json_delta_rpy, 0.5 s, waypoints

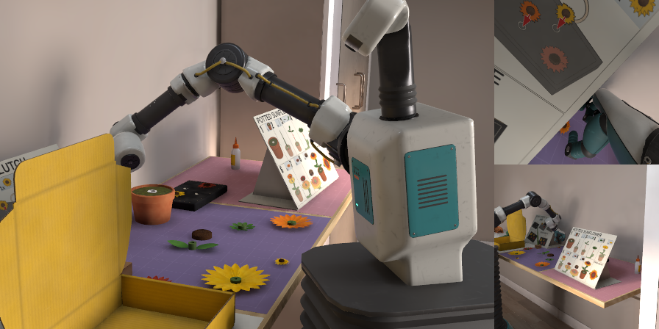R 610 -447 51, 0 0 -100, 87 -50 0, 27, tips 16 18 107, 16 76 108, 6 43 74, -10 40 66, -22 39 59. Base. Camera 544 1040 573, -20 -95 -24, -98 21 2

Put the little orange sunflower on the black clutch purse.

{"arm": {"position": {"x": -0.7, "y": 1.6, "z": -56.1}, "rotation": {"roll": 0.1, "pitch": 0.1, "yaw": 0.5}, "thumb": {"thumb_x": 0.0, "thumb_y": -0.2, "thumb_z": 0.0}, "index": {"index_x": -0.3, "index_y": 0.0, "index_z": 0.1}, "middle": {"middle_x": -0.1, "middle_y": -0.1, "middle_z": -0.4}, "ring": {"ring_x": -0.2, "ring_y": 0.3, "ring_z": -0.5}, "little": {"little_x": 0.7, "little_y": -0.1, "little_z": -0.7}}, "base": {"forward": 0.1, "left": 0.1, "turn_left": 0.0}}
